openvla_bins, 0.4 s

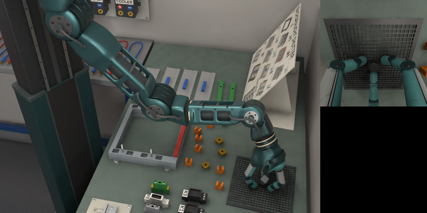R 308 225 1248, 4 75 66, -68 -47 57, 38, tips 0 -27 152, 24 14 153, -24 14 153. Base. Camera 1022, -4 -75 -66

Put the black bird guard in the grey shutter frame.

128 127 130 128 128 128 66 128 128 128 128 128 128 128 128 128 128 128 128
